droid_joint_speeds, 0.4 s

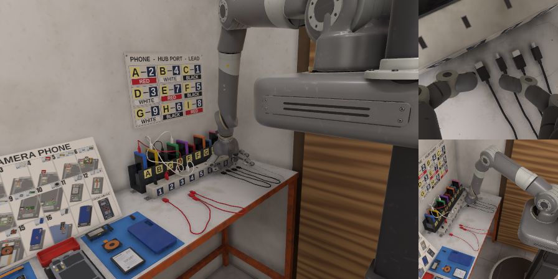R joints 21 73 -5 89 35 -7 65, 636 -307 814, 31 -28 -91, -49 -86 10, 27, tips 0 -26 158, 30 125 157, 0 24 160, -30 125 157. Torso joints 966. Base. Camera -108 535 1267, 68 -68 -27, -72 -70 -4

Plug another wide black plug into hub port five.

[0.01, 0.11, 0.01, -0.10, 0.01, -0.02, 0.00, 0.82, 0.000, 0.000, 0.000, 0.000, 0.000, 0.000, 0.000, 0.000, 0.000, 0.000, 0.000, 0.000, 0.000, 0.000, 0.000, 0.000]
